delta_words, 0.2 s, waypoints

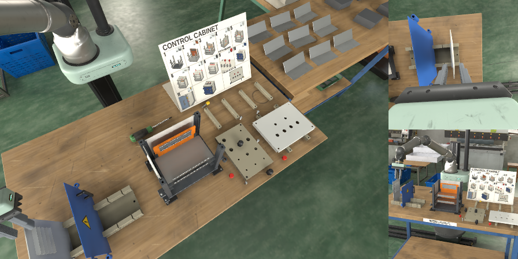R -415 535 8, 14 95 -26, -85 -2 -53, 28. Base. Camera 750, 2 88 47, 100 -2 0

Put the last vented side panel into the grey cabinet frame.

R right 1 down 13 near 2 B500500500
